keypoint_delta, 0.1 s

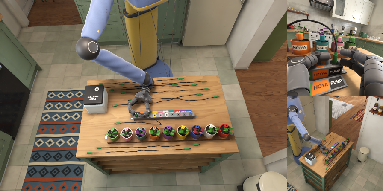R -95 1127 505, -32 2 -95, -95 -7 32, 25, tips 0 -24 159, 15 22 160, -15 24 159. Base. Camera 2071, -4 87 50, 100 4 0

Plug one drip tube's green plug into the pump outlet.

R500501500504499499495499502t500500500i500500500m500500501 B500500500
